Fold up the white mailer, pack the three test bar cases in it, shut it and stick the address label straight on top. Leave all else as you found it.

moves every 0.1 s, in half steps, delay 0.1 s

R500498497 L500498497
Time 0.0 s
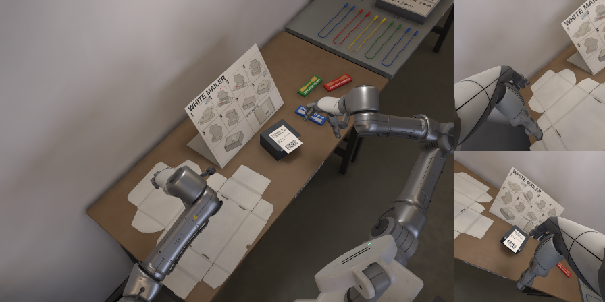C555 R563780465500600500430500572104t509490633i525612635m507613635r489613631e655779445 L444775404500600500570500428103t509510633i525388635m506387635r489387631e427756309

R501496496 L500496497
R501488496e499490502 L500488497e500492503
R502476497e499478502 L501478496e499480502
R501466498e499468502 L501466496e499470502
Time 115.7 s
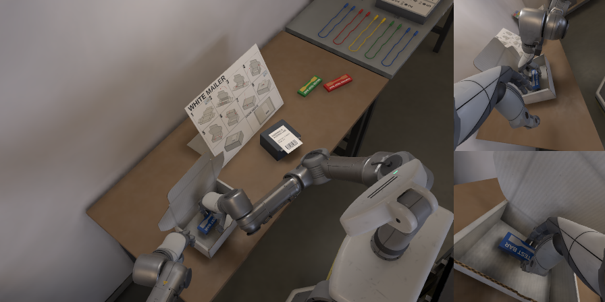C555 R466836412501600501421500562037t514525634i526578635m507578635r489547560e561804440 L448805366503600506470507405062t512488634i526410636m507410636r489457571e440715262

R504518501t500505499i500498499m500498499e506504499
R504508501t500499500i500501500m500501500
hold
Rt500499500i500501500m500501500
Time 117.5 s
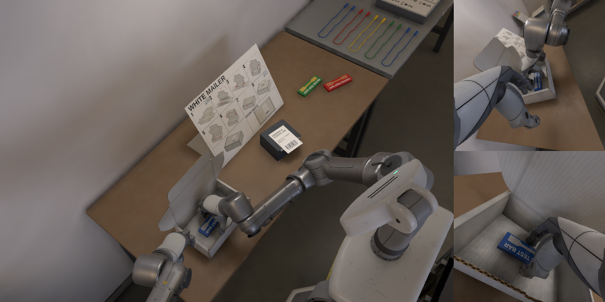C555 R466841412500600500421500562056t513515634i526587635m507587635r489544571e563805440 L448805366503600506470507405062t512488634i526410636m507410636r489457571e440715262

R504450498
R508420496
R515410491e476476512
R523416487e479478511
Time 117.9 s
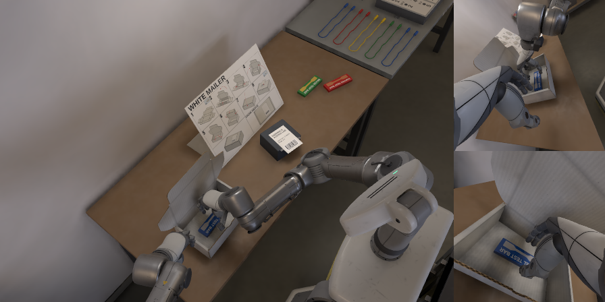C555 R467829412500600500421500562056t513515634i526587635m507587635r489544571e561803441 L448805366503600506470507405062t512488634i526410636m507410636r489457571e440715262

R530430488502492501500e493484515
R536446493502484504500e510486523
R539464502502476504500
R540476511502470504500
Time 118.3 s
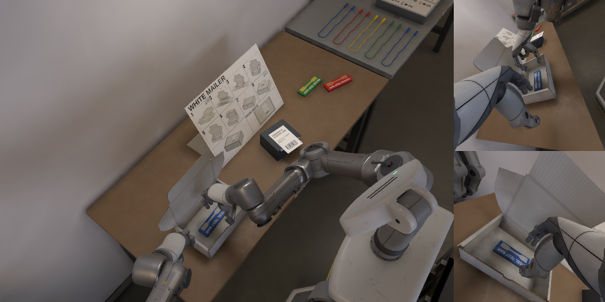C555 R474816409497600501417497555056t513515634i526587635m507587635r489544571e561800444 L448805366503600506470507405062t512488634i526410636m507410636r489457571e440715262

R537480514502468507500
R537482514502468507500
R537484514502468507500
R536484513502470507500
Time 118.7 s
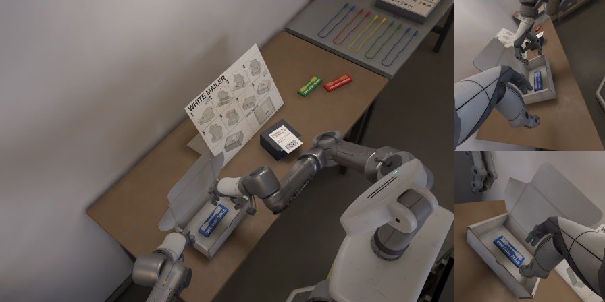C555 R481812412492600503406492534056t513515634i526587635m507587635r489544571e572797453 L448805366503600506470507405062t512488634i526410636m507410636r489457571e440715262

R524488508502482504500
R510496503
hold
hold
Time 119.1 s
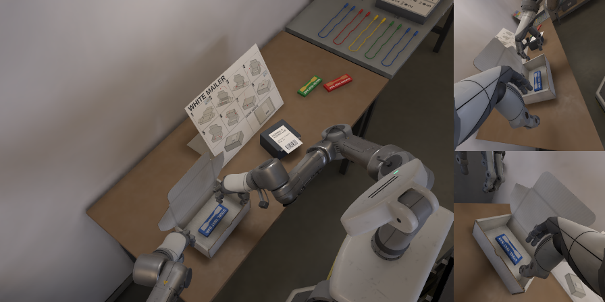C555 R485810414489599503403489523056t513515634i526587635m507587635r489544571e580794458 L448805366503600506470507405062t512488634i526410636m507410636r489457571e440715262

R523498538498502499500t500498500i500502500m500502500
R547496577498506499500t499497500i500503500m500503500e575472538
R559494594498510499500e589464542
R557494593500510500500e590462534
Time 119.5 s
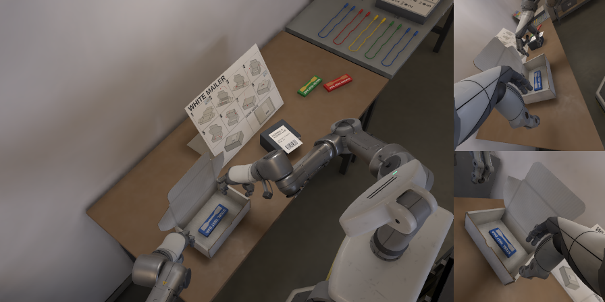C555 R490810424490600502404490526060t512513634i526589635m507589635r489544571e588792462 L448805366503600506470507405062t512488634i526410636m507410636r489457571e440715262

R554496590500510500500
R553496592500510497500
R553496592500510497500
R553494592500510497500
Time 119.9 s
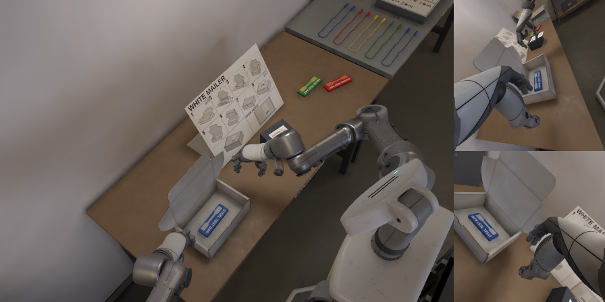C555 R502809444492600503406491533061t512512634i526590635m507590635r489544571e608783469 L448805366503600506470507405062t512488634i526410636m507410636r489457571e440715262

R554494590500510500500
R554494590500510500500
R554496590500510497500
R552496589500508497500e560440504
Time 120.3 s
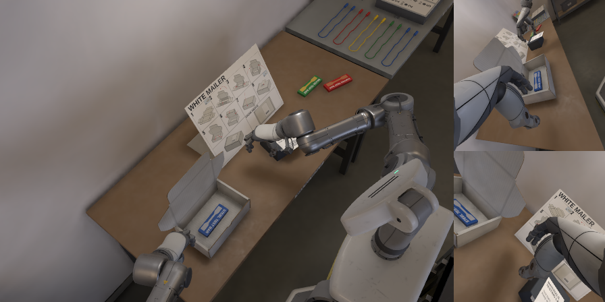C555 R513808464493600502408493540061t512512634i526590635m507590635r489544571e625772471 L448805366503600506470507405062t512488634i526410636m507410636r489457571e440715262

R554496590501510498500e557438501
R554496590501510498500
R552498589500510500500
R552500589500510500500
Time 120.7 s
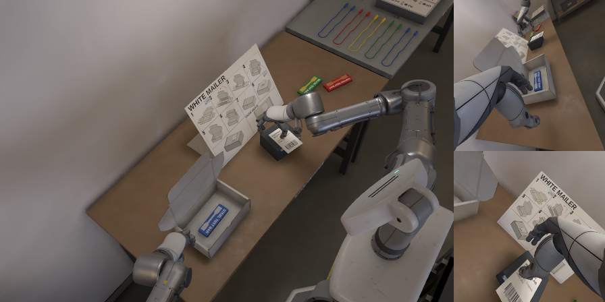C555 R525808484494600502411494546061t512512634i526590635m507590635r489544571e638759471 L448805366503600506470507405062t512488634i526410636m507410636r489457571e440715262

R554508587500510497500
R552514586500510497500
R551518588501510498500
R552518589501510498500
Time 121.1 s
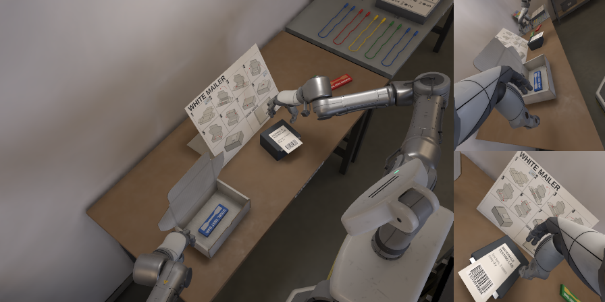C555 R536811504496600502415496552061t512512634i526590635m507590635r489544571e645750470 L448805366503600506470507405062t512488634i526410636m507410636r489457571e440715262

R552520586501510498500
R552520586501510498500
R552520586500510497500
R552520586500508497500
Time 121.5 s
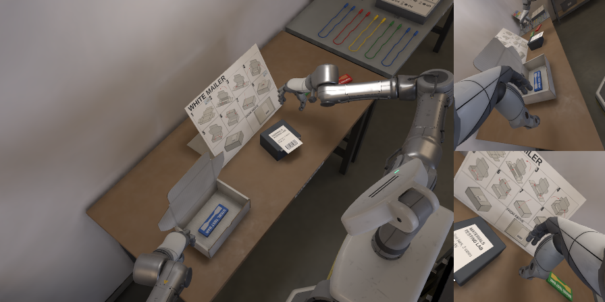C555 R547816523497600501419497558061t512512634i526590635m507590635r489544571e647747469 L448805366502600506470507405062t512488634i526410636m507410636r489457571e440715262

R551518588501508498500
R552520586501510498500
R551518585501510498500
R551520585501510498500
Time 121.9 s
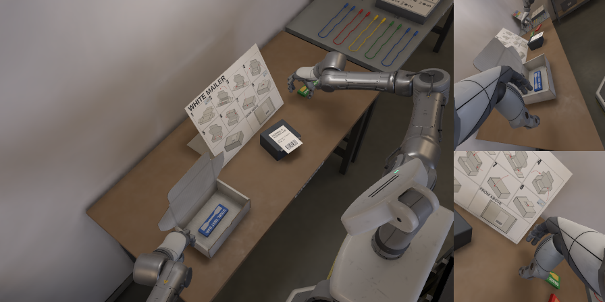C555 R558820542498600500422498563061t512512634i526590635m507590635r489544571e645747471 L448805366502600506470507405062t512488634i526410636m507410636r489457571e440715262

R552520586501510498500
R551518588501510498500
R551518588502510497500
R546518581501510496500
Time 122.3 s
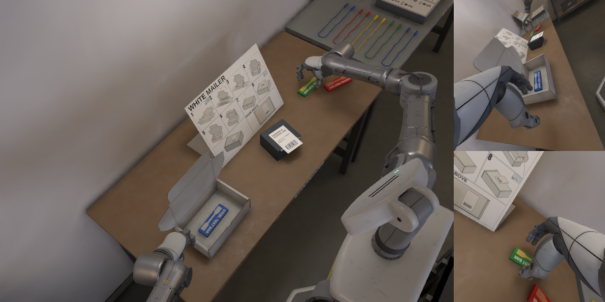C555 R569825562498600500427499568061t512512634i526590635m507590635r489544571e637753473 L448805366502600506470507405062t512488634i526410636m507410636r489457571e440715262

R527510546
R509500512
R502496497
hold
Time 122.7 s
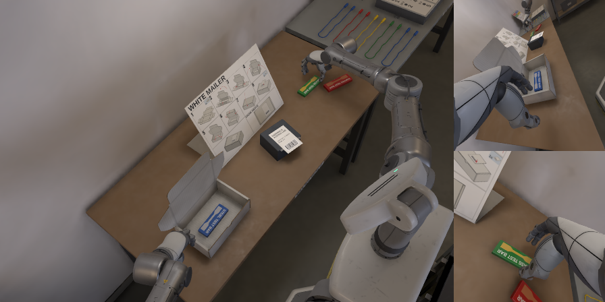C555 R574827571500600500429500571061t512512634i526590635m507590635r489544571e628757476 L448805367502600506470507405062t512488634i526410636m507410636r489457571e440715262

R500504497
R494530498500498500500
R492556501
R493558499502498501500
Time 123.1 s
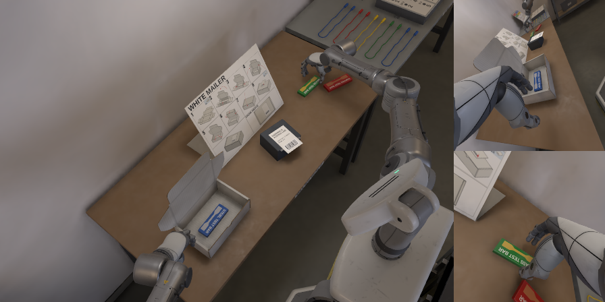C555 R574832571500600500429500570061t512512634i526590635m507590635r489544571e626759476 L448805366502600506470507405062t512488634i526410636m507410636r489457571e440715262

R497546498
R501528496
R501514496
hold
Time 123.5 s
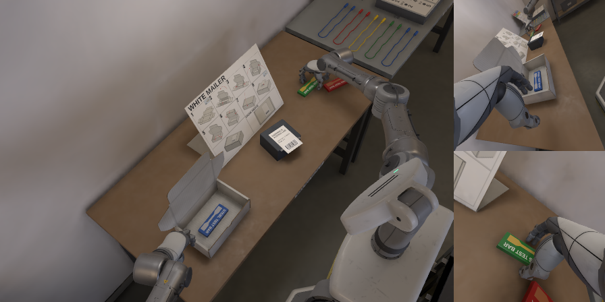C555 R573841571499600500428499570061t512512634i526590635m507590635r489544571e619766475 L448805366502600506470507405062t512488634i526410636m507410636r489457571e440715262

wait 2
Rt500502500i500498500m500499500
Rt501506500i500495500m500495500
Rt501509500i500491500m500492500
Rt502511500i500490500m500490500
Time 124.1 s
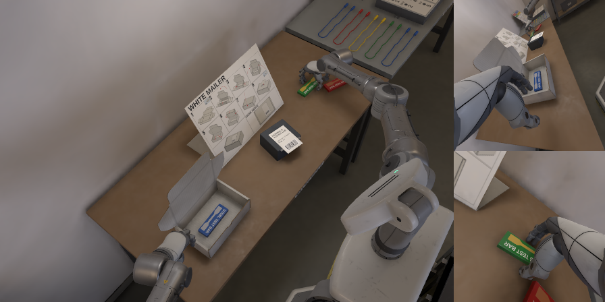C555 R573842571500600501428499570058t513514634i526588635m507588635r489544571e619766475 L448805366502600506470507405062t512488634i526410636m507410636r489457571e440715262

Rt502510500i500489500m500489500
Rt500499500i500499500m500499500
Rt500505499i499498499m500499499
Rt501514497i499495498m500496498r500500497
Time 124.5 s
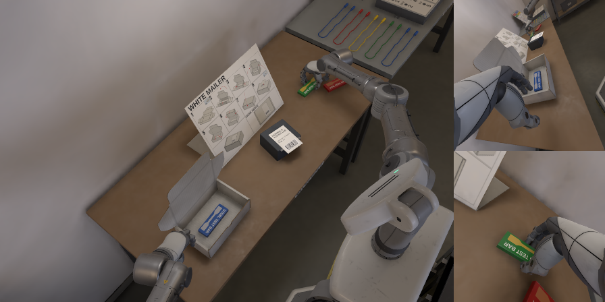C555 R573842571500600501428499570041t514522634i526579636m507579635r489544571e619766475 L448805366502600506470507405062t512488634i526410636m507410636r489457571e440715262

R501496496t501521495i499490498m499491497
R501484496t501518496i499490498r500500497
R501468496t501519496i499488498m499490498r500500497
R502436497t501519496m500490498r500500497
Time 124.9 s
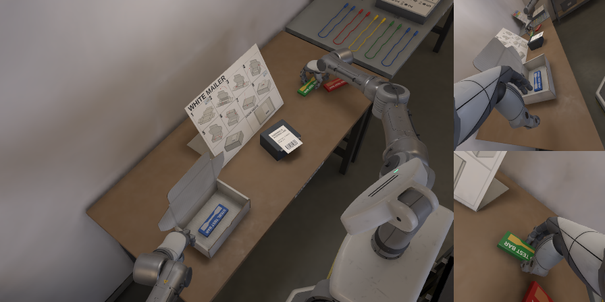C555 R573840571500600501428499570037t514525634i525578635m506578634r489544568e620766475 L448805366502600506470507405062t512488634i526410636m507410636r489457571e440715262

R502414497t501519495r500500497e531448509
R501434496t501520495r500501497e517464508
Rt501520495r500501497e499490504
Rt501520495r500501497
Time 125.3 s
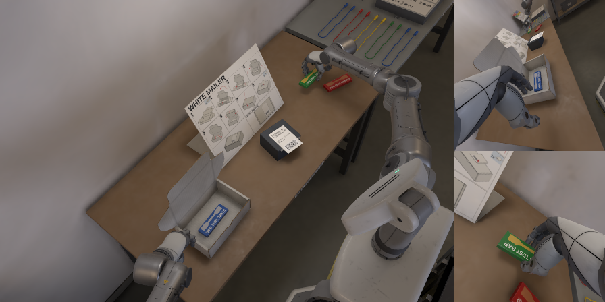C555 R573828571500600501428499570037t514524634i526577635m507577635r489544563e626757476 L448805366502600506470507405062t512488634i526410636m507410636r489457571e440715262

Rt501520495r500501498
Rt501520495r500501498
Rt501520495r500502499
R501492496t501520495r500501499
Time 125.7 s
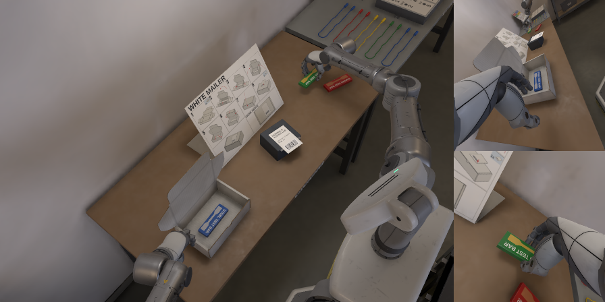C555 R573828571500600500428499570037t514524634i526577635m507577635r489546561e626757476 L448805367502600506470507405062t512488634i526410636m507410636r489457571e440715262

R501492493t500520495
Rt500520495
Rt500520495
Rt500520495
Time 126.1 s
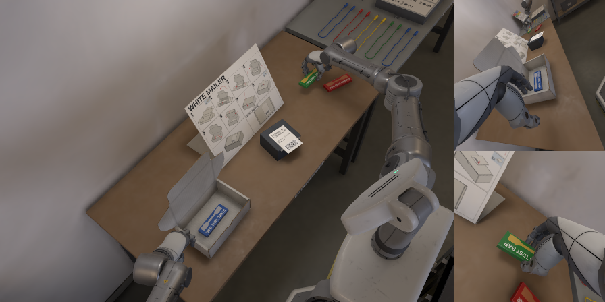C555 R573827571500600501428499570037t514524634i526577635m507577635r489547560e627757476 L448805366502600506470507405062t512488634i526410636m507410636r489457571e440715262

Rt500520495
R496494489t500520495
R477488462t500520495
R457484428500498500500t500520495
R447482408t500520495
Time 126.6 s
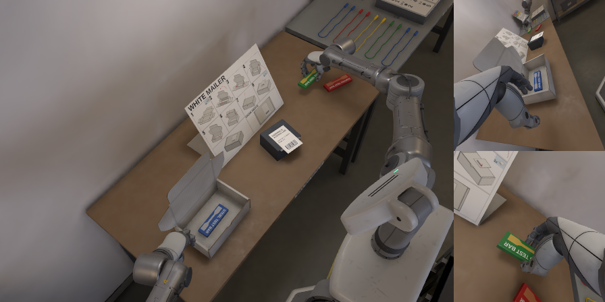C555 R571827568500600501428499570037t514524634i526577635m507577635r489547560e630756475 L448805367503600506470507405062t512488634i526410636m507410636r489457571e440715262

R447482405500498500500t500520495
R446482407t500520495
R444484409t500520495
R444484409497498500500t500520495
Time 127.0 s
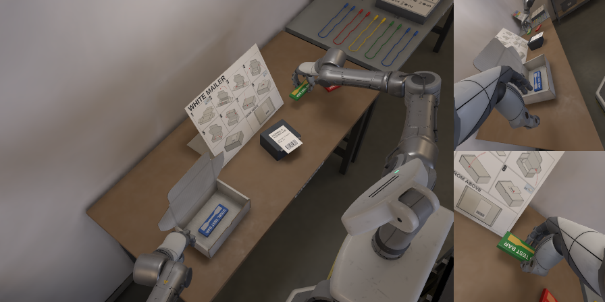C555 R560823549500600501428499569037t514524634i526577635m507577635r489547560e641751472 L448805366502600506470507405062t512488634i526410636m507410636r489457571e440715262

R446482410t500520495
R446482410499496502500t500520495
R446482410t500520495
R444482409t500520495
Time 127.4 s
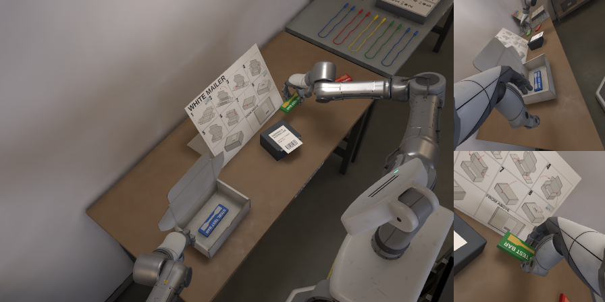C555 R548820530500600501427499568037t514524634i526577635m507577635r489547560e643751471 L448805366503600506470507405062t512488634i526410636m507410636r489457571e440715262

R444482409t500520495
R446482410500498500500t499520495
R446484410t499520495i499490498e468524508
R446484410498498499500t499520495
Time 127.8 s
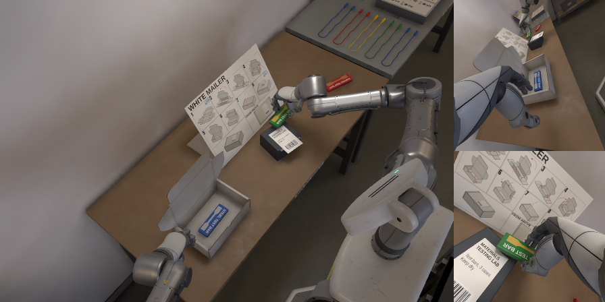C555 R536817511500600501426499567037t514524634i526577635m507578635r489547560e641757471 L448805366502600506470507405062t512488634i526410636m507410636r489457571e440715262

R445484411497496500500t499520495
R445486411t499520495
R446490410500498500500t499520495
R446494410500498500500t499520495
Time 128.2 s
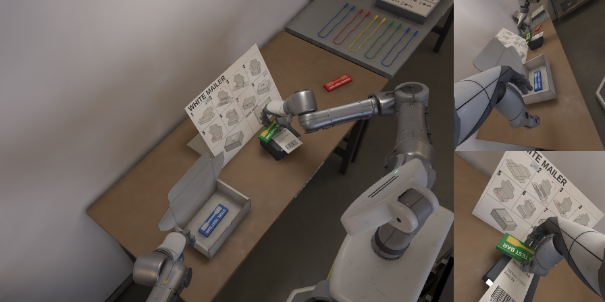C555 R524814491500600500425500566037t514524634i526577635m507578635r489547560e633763472 L448805366502600506470507405062t512488634i526410636m507410636r489457571e440715262

R446498410t499520495
R444500409500498500500t499520495
R444500409t499520495
R446500410500498500500t499520495e416542491
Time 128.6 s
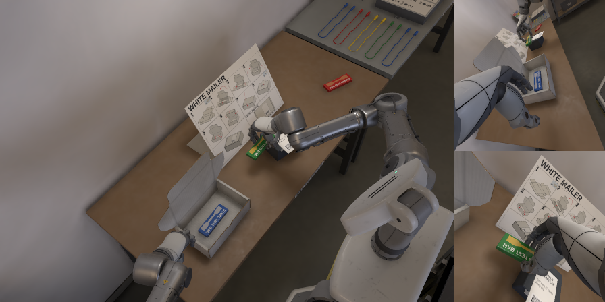C555 R512814472500600501424499565037t514524634i526577635m507578635r489547560e619775472 L448805366502600506470507405062t512488634i526410636m507410636r489457571e440715262

R446502410498496499500t499520495e413538488
R446502410t499520495e409538483
R446502410t499520495e407538476
R446500410500498500500t499520495m500490497e407534470
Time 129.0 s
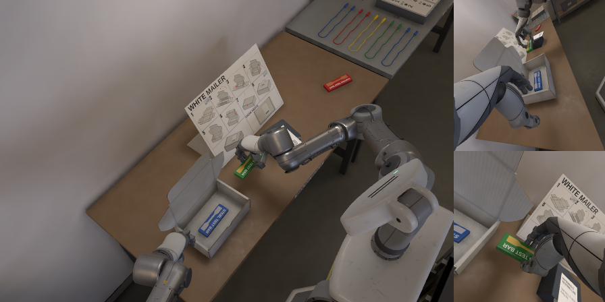C555 R500815453500600501423500564037t514524634i526577635m507578635r489547560e600784469 L448805366502600506470507405062t512488634i526410636m507410636r489457571e440715262

R446500410t499520495e407532466
R448500411499498502500t499520495e408526462
R448500411t499520495e411522458
R446500410500498500500t499520495e409518454
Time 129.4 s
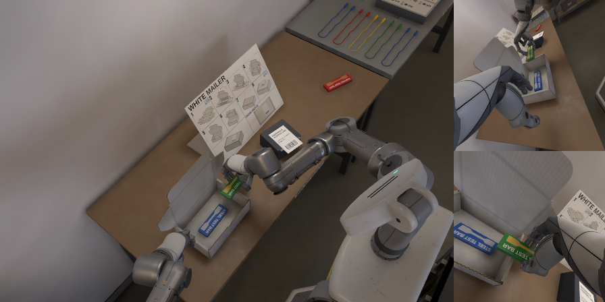C555 R488815434500600500423500563037t514524634i526577635m507578635r489547560e580791461 L448805366503600506470507405062t512488634i526410636m507410636r489457571e440715262

R446502410500496500500t499520495e411514448
R446500413t499520495e416512445
R449504419t499520495e425508447
R455528460t499520495e459506468
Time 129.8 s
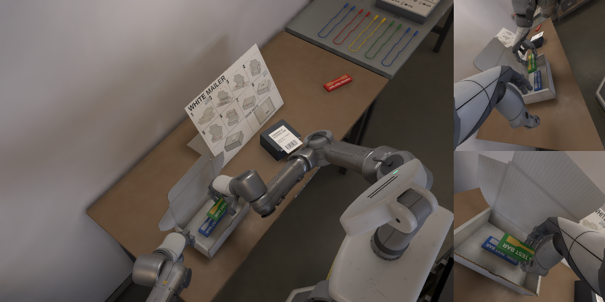C555 R475816414500600501422500562037t514524634i526577635m507578635r489547560e561794450 L448805366503600506470507405062t512488634i526410636m507410636r489457571e440715262

R465554506t499520495e496508489
R478576521t499520495e518516496
R492582517t499520495e523522493
R501564506t499520495
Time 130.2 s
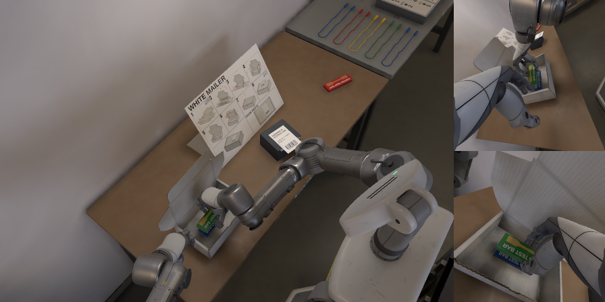C555 R467826411501600501422500562037t514524634i526577635m507578635r489547560e557796446 L448805366503600506470507405062t512488634i526410636m507410636r489457571e440715262

R504538501t499515497i499493499m499493498
R504518501t499505499i500498499m500497499
R503508502t500499500i500501500m500501500
hold
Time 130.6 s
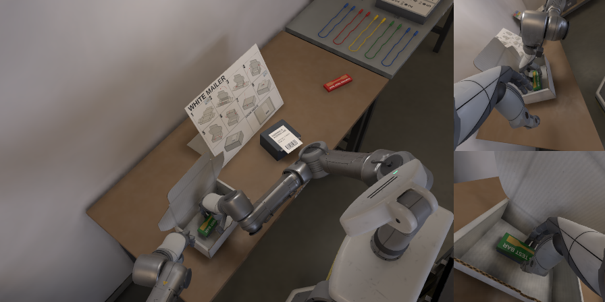C555 R466836411500600500421500562038t514524634i526577635m507578635r489547560e560799444 L448805366503600506470507405062t512488634i526410636m507410636r489457571e440715262

Ri500501500m500501500
Rt500499500i500501500m500501500
Rt500497500i500503500m500503500
Rt499493500i500506500m500507500r500499503
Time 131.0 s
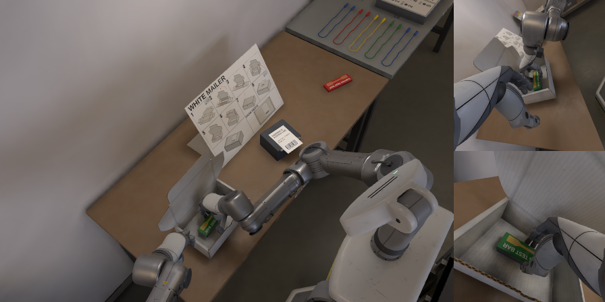C555 R466837411500600500422500562042t514522634i526579635m507580635r489547560e560800444 L448805366503600506470507405062t512488634i526410636m507410636r489457571e440715262

Rt499493500i500507500r500499505
Rr500499506
Rt500498500r500499506
R503500502r500499505
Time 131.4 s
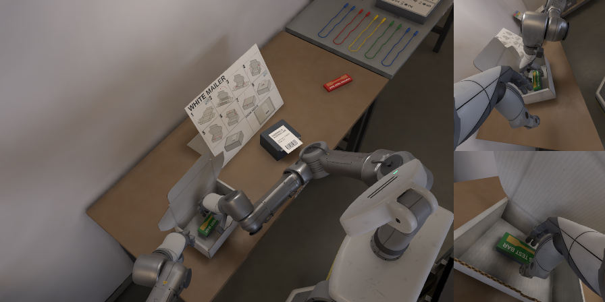C555 R466837411500600500422500562055t513515634i526586635m507586635r489545566e560800444 L448805366503600506470507405062t512488634i526410636m507410636r489457571e440715262

R504502505r500498504
Rr500499503
Rm499500500
hold
hold
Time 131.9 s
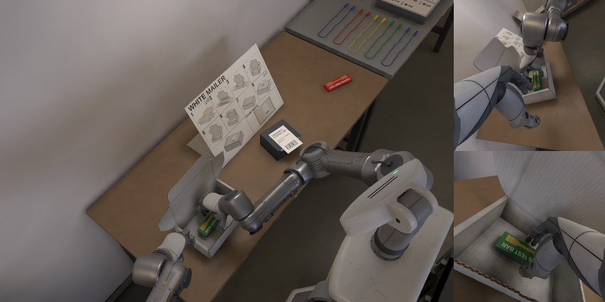C555 R467837412500600500422500562056t513514634i526586635m507586635r489544571e561800444 L448805366503600506470507405062t512488634i526410636m507410636r489457571e440715262

R503492500
R503480500
R508446496
R515416491e479474514
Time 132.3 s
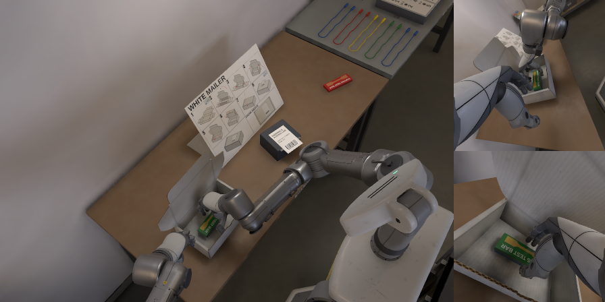C555 R467834412500600500422500562056t513514634i526586635m506586635r489544571e561799445 L448805366503600506470507405062t512488634i526410636m507410636r489457571e440715262

R525410487500498500500
R535422487502492501500
R541444496503480502500
R544464506504470505500
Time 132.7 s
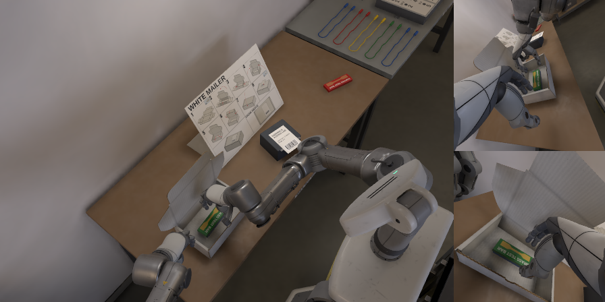C555 R472817409498600501419498558056t513514634i526586635m506586635r489544571e559795448 L448805366503600506470507405062t512488634i526410636m507410636r489457571e440715262

R546476513504464505500
R543478516504464508500e562472553
R542480518504464508500
R542482515502466507500
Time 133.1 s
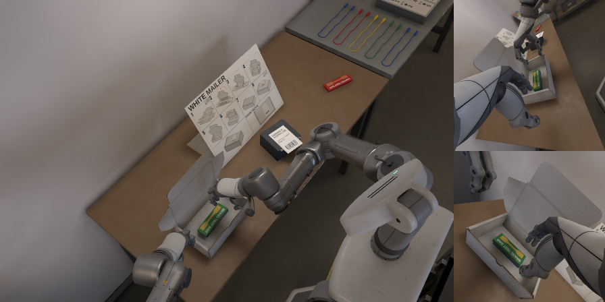C555 R481812412492600503407491536056t513514634i526586635m506586635r489544571e569791458 L448805366503600506470507405062t512488634i526410636m507410636r489457571e440715262

R527488508500478503500
R510496503
hold
R502500501500500500500
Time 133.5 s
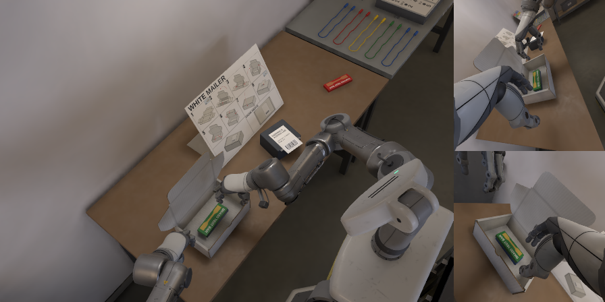C555 R485810414490599503403489523056t513514634i526586635m506586635r489544571e578787464 L448805366503600506470507405062t512488634i526410636m507410636r489457571e440715262

hold
R508498506t500499500i500502500m500502500
R530498536500506500500t500497500i500504500m500504500
R556496569498512499500
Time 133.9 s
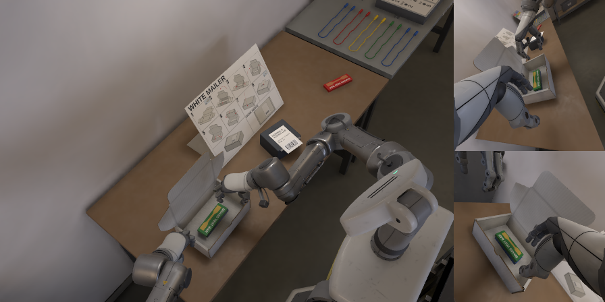C555 R486810415490599503403489523057t513514634i526587635m506587635r489544571e579787464 L448805366503600506470507405062t512488634i526410636m507410636r489457571e440715262

R568496586498514499500
R569496587498514499500e602462531
R568496588500514500500e602454526
R566496587500514500500e601450520
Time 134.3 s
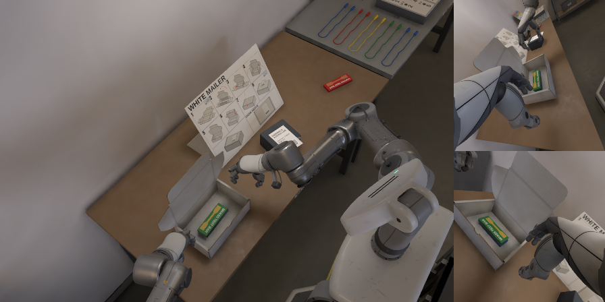C555 R500809433491600503406490533062t512512634i526590635m506590635r489544571e599781470 L448805366503600506470507405062t512488634i526410636m507410636r489457571e440715262

R566496584500514497500
R566496584500514497500
R568496586498514499500
R568496586498514499500
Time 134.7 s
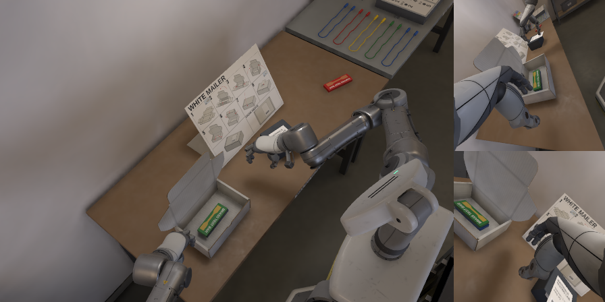C555 R514809452492600503410492543062t512512634i526590635m506590635r489544571e621770473 L448805366503600506470507405062t512488634i526410636m507410636r489457571e440715262

R568496586501514498500
R566496587501514498500
R566496584498514499500e564418489
R566494584498514499500
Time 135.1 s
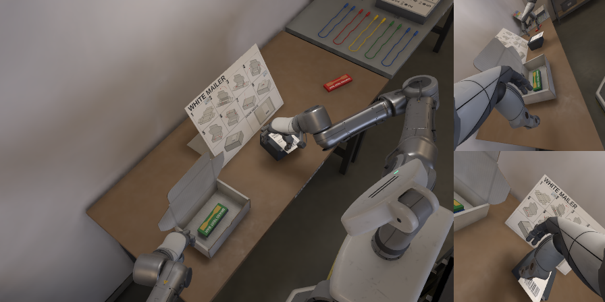C555 R528808471493600503415493552062t512512634i526590635m506590635r489544571e640755472 L448805366503600506470507405062t512488634i526410636m507410636r489457571e440715262

R568494586501514498500
R568498586501514498500
R566502584500514497500
R566508584498514499500
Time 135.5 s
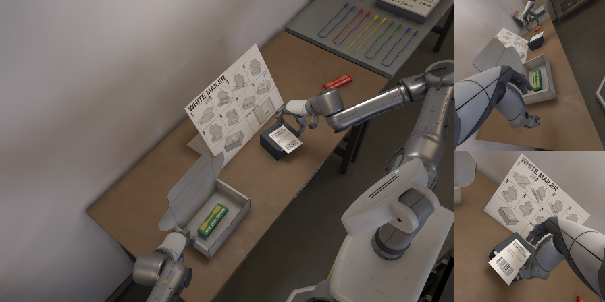C555 R543808490495600503420494560062t512512634i526590635m506590635r489544571e651737468 L448805366503600506470507405062t512488634i526410636m507410636r489457571e440715262

R566512584500514500500
R565516583501514498500
R566518582500514497500
R566520582500514497500
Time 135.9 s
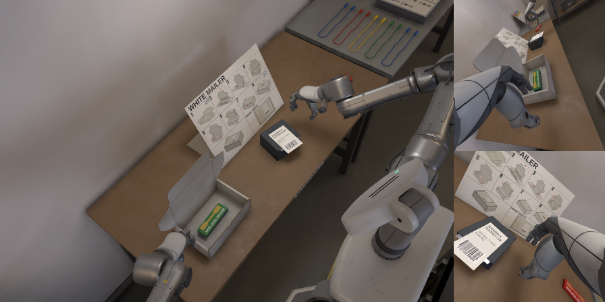C555 R556811509496600502427496568062t512512634i526590635m506590635r489544571e655727465 L448805366503600506470507405062t512488634i526410636m507410636r489457571e440715262

R567520583501514498500
R565518583501514498500
R565518583501514498500
R565518583501514498500
